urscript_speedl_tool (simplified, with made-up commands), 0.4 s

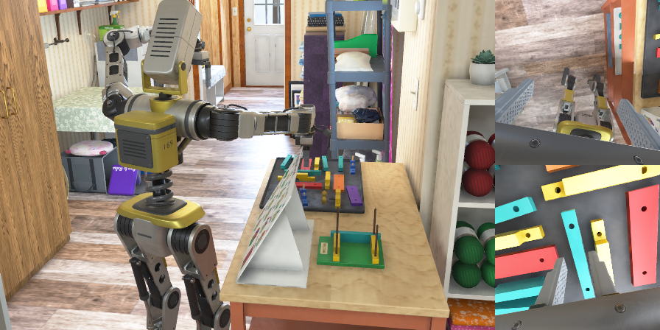R 221 727 2053, 0 100 0, -14 0 -99, 30. L -212 393 2070, 0 100 0, 86 0 -52, 110. Base. Camera 797, -1 34 94, 100 3 0

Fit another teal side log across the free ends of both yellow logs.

right: speedl(in_tool([-0.008, 0.000, 0.073, 0.00, 0.00, 0.00]), a=5)
right: rq_move(186)
left: speedl(in_tool([0.000, 0.000, 0.000, 0.00, 0.00, 0.00]), a=5)
left: rq_move(0)
set_base([0.000, 0.000, 0.000])
